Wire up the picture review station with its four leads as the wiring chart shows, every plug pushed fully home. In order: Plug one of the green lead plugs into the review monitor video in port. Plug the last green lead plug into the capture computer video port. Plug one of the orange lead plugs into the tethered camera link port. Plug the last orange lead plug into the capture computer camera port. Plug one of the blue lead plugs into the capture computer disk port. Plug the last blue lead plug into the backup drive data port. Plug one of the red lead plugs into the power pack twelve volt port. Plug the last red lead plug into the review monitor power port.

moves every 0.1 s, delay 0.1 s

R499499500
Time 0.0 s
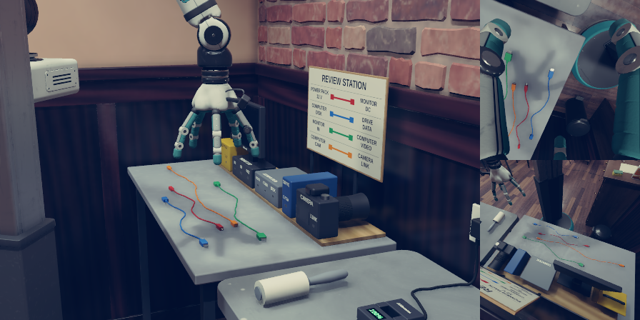C514 R486564546500600500403500524158t500410647i585472647m553573647r447573647l415472647e428418547

R498500503t500504500i496501500m498497500r502497500l504501500
R497501507t500507500i493502500m496494500r504494500l507502500
R497502507t500510500i491503500m494492500r506492500l509503500
R498501504t500510500i491503500m494492500r506492500l509503500
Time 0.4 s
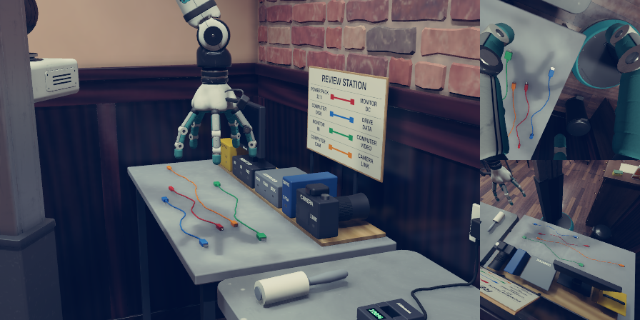C514 R486565548500600500403500524149t500418647i578474647m548567647r452567647l422474647e428418548

Rt500508500i490503500m494492500r506492500l510503500
Rt500506500i490503500m494492500r506492500l510503500
Rt500505500i490504500m494491500r506491500l510504500
Rt500506500i490504500m494491500r506491500l510504500
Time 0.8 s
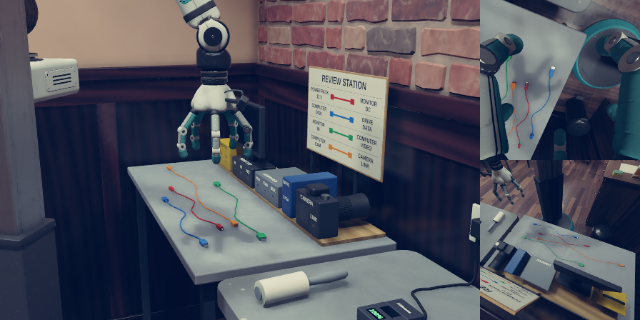C514 R486565549500600500403500524128t500427647i567478647m542558647r458558647l433478647e428418548

Rt500507500i490504500m494491500r506491500l510504500
R498498500t500508500i489503500m493491500r507491500l511503500
Rt500508500i489503500m493491500r507491500l511503500
Rt500508500i489503500m493491500r507491500l511503500
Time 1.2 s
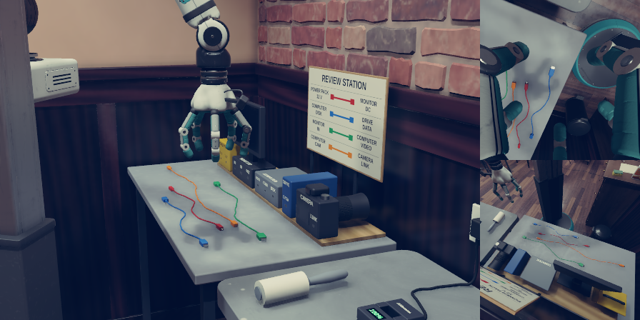C514 R485565549500600500403500524104t500435647i555482647m534547647r466547647l445482647e428418548

Rt500508500i489504500m493491500r507491500l511504500
Rt500508500i489504500m493491500r507491500l511504500
Rt500509500i489504500m493491500r507491500l511504500
Rt500510500i494502500m496494500r504494500l506502500
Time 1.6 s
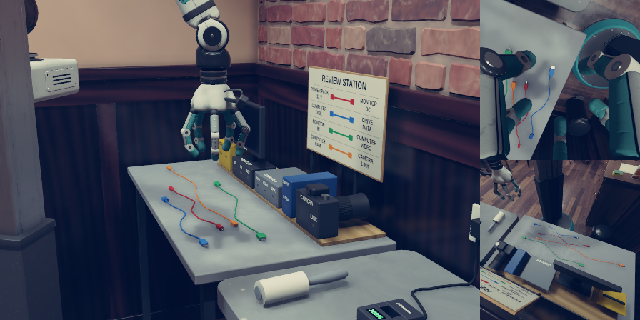C514 R485565549500600500403500524076t500447647i540487647m525535647r475535647l460487647e428418548

Rt500511500i494502500m497495500r503495500l506502500
Rt500511500i496501500m497496500r503496500l504501500
R500500500500501499500t500506500
R500500500499502499500t500506500
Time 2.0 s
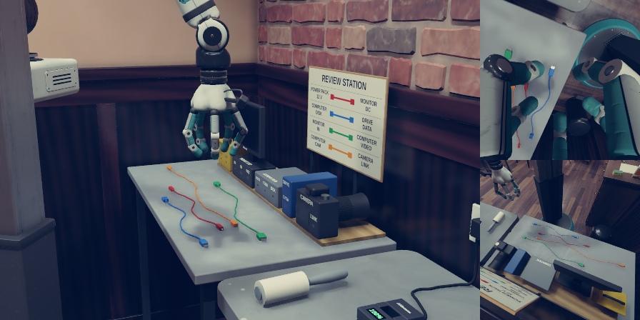C514 R486565549500600500403500525059t500460647i535489647m521529647r479529647l465489647e428418548

R500501500499503499500t500504498i495502498m497496498r503496498l505502498
R501501501499503499500t500509497i488504496m493490496r507490496l512504496
R502501501499504499500t500502500i501500500m501501500r499501500l499500500
R503501501499505498500i504499501l496499501
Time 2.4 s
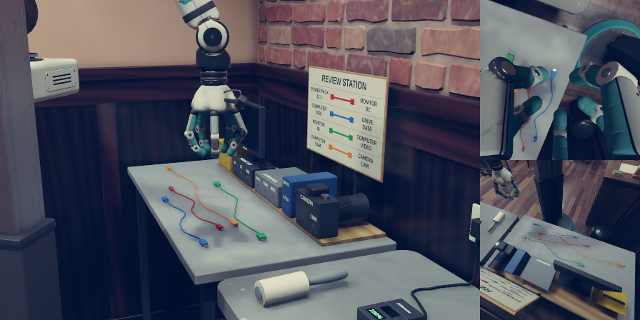C514 R486566549501600499404502528045t500467645i528491645m517523645r483523645l472491645e428418548

R503502501499505498500i506498502m504505502r496505502l494498502
R503502501499506498500
R503502501499507498500
R504502501499507497500
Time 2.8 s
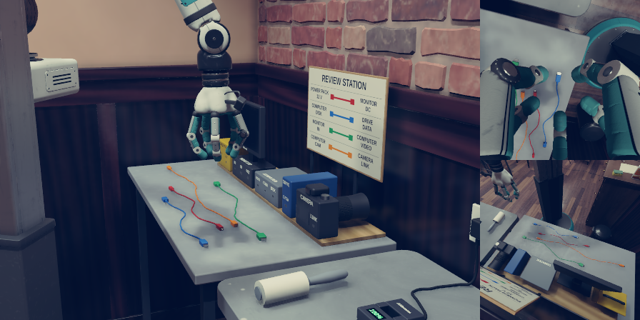C514 R488567549504600497408505538054t500465647i533489647m521528647r479528647l467489647e430419549

R505502502499508497500
R504503503500509497500
R505503503500509496500
R505503503500510496500
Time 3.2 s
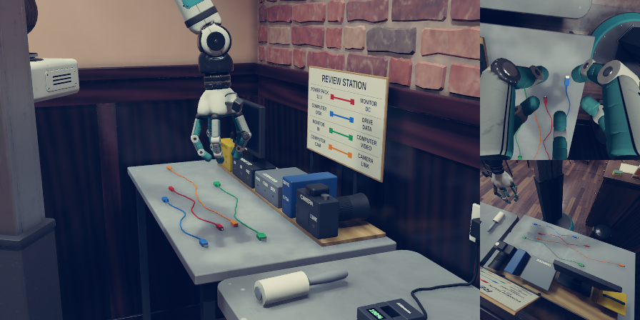C514 R491568550509600495414510550054t500465647i533489647m521528647r479528647l467489647e431420550

R506503503500510496500
R507504504500511495500
R507504506501511495500
R506503507502511495500
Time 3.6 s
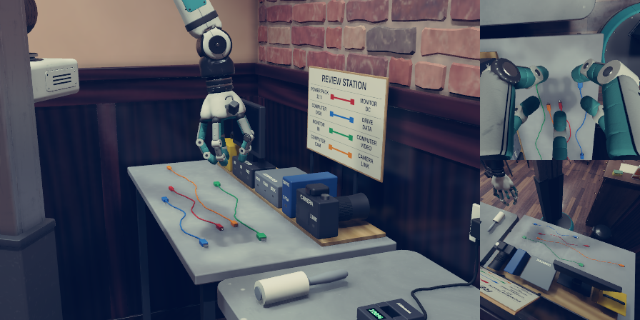C514 R494570552514599494423514562054t500465647i533489647m521528647r479528647l467489647e432421551

R507503507502512495500
R507504507502512495500
R507504509503512494500
R507504510504513494500
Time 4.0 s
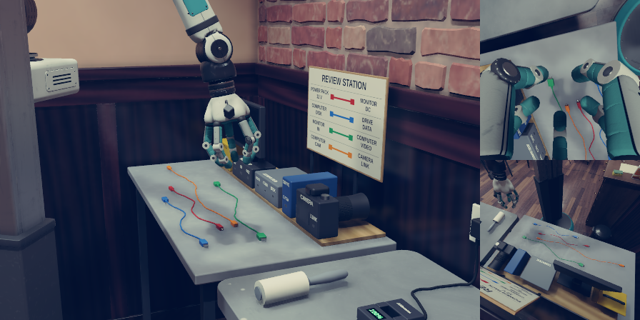C514 R498572555520598494436517575054t500465647i533489647m521528647r479528647l467489647e433423553

R507504511505513495500
R507504512505513495500
R506504513506514495500
R506504514507514495500
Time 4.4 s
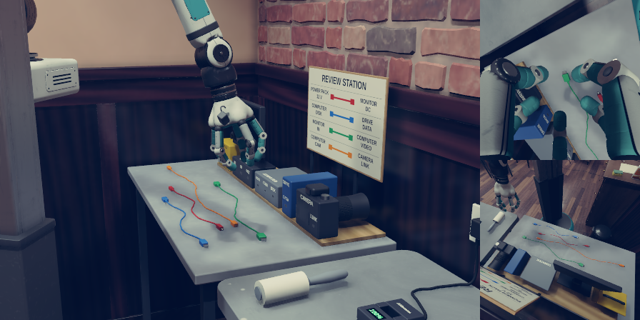C514 R501574560526596496454516588054t500465647i533489647m521528647r479528647l467489647e435425555

R506504515508514495500
R505505516509513496500
R504505517509513496500
R503504518510514497500
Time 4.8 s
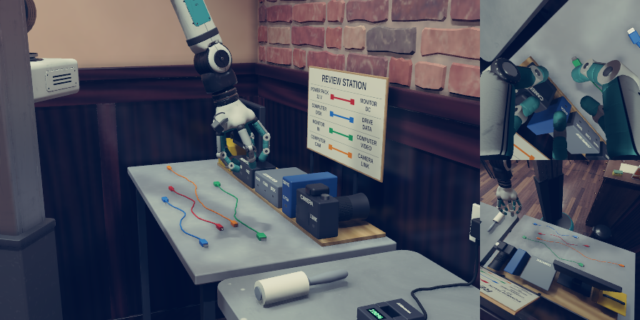C514 R505577568533594503477505597054t500465647i533489647m521528647r479528647l467489647e437427558

R501504519510514497500
R500505520511513498500
R500505521512513499500
R499505522513513500500
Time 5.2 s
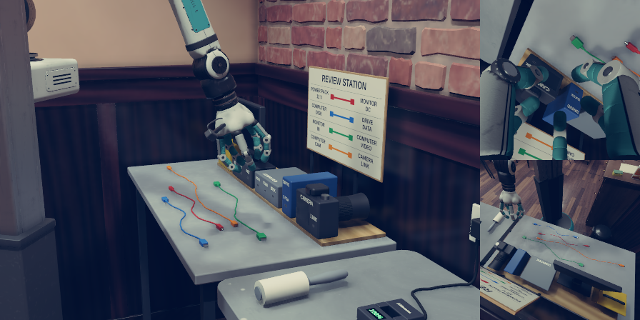C514 R506579576537592509496492600054t500465647i533489647m521528647r479528647l467489647e438429560

R497505523513513502500
R495505523513513503500
R495504523514513503500
R494504522514513503500
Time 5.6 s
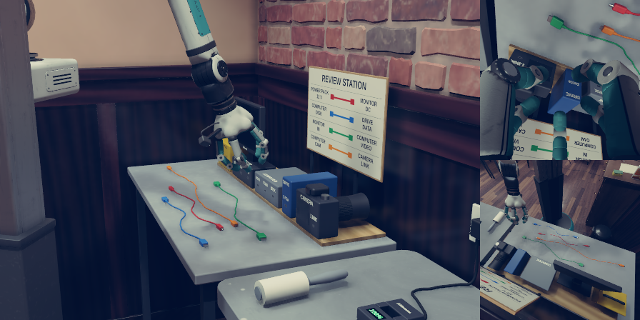C514 R505581588537590521518470594054t500465647i533489647m521528647r479528647l467489647e440432564

R492505522513512504500
R491504523513512506500
R490504523513512507500
R489504522513512508500
